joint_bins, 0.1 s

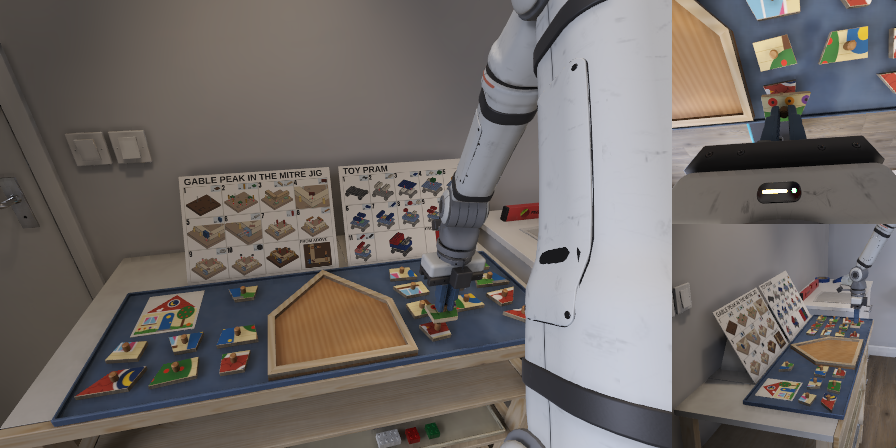R joints 19 31 122 -1 28 -18, 479 -144 92, 0 -1 -100, 0 -100 1, 11. Torso joints 530. Camera 22 165 548, 87 -15 -47, -17 -98 -1

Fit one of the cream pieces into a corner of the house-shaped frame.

117 126 132 128 126 139 1 128
